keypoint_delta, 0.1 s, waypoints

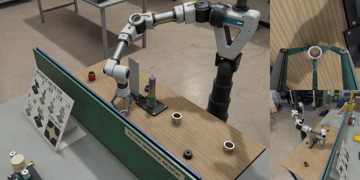R -78 1135 1270, 0 100 0, 98 0 -20, 50, tips 0 -32 199, 28 16 198, -27 16 198. Base. Camera 1968, -1 60 80, 100 1 0

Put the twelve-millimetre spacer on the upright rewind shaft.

R502463501519500496482501504t500539486i452472478m547472479 B500500500
